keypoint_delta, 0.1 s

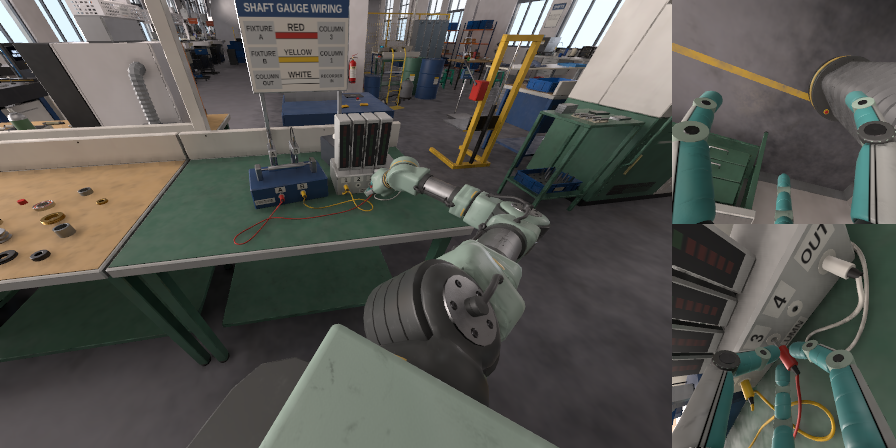R 145 442 744, -18 62 76, 16 78 -60, 17, tips 0 -14 144, 16 7 146, -16 8 146. L -502 292 -204, 0 100 0, 50 0 87, 142, tips 0 82 147, 71 -41 147, -71 -41 147. Base. Head -60 40. Camera 490, 0 64 77, 100 0 0

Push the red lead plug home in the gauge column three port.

R497520486508469517506482519t500496502i501501500m500500500 L500500500 B500500500
